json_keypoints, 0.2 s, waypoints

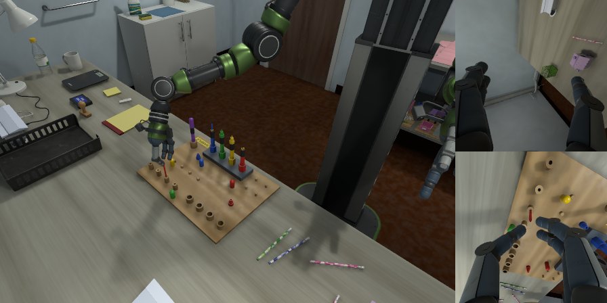R 598 -473 122, 0 0 -100, -94 -34 0, 15, tips 0 -17 146, 12 16 147, -12 15 147. L 546 222 406, 86 0 -51, -51 0 -86, 126, tips 0 75 145, 12 -74 147, -12 -74 147. Base. Camera 1047 142 775, -60 -46 -65, -60 80 -1
{"right": {"points": [598.3, -473.1, 242.5, 614.8, -466.8, 122.5, 581.7, -478.9, 122.5], "thumb": [0.0, -16.7, 145.5], "index": [11.5, 15.7, 147.0], "middle": [-11.5, 15.5, 146.8]}, "left": {"points": [442.5, 221.6, 467.3, 508.1, 221.7, 343.1, 583.0, 221.8, 468.5], "thumb": [0.0, 75.2, 145.4], "index": [11.5, -74.1, 146.5], "middle": [-11.5, -74.1, 146.5]}, "base": [0.0, 0.0, 0.000]}

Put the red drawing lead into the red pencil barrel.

{"right": {"points": [598.3, -472.3, 220.3, 615.2, -466.0, 100.3, 582.3, -478.1, 100.2], "thumb": [0.0, -17.0, 145.6], "index": [11.5, 15.8, 147.1], "middle": [-11.5, 15.7, 146.9]}, "left": {"points": [442.5, 221.4, 467.3, 508.2, 221.5, 343.1, 583.0, 221.6, 468.6]}, "base": [0.2, 0.0, 0.000]}
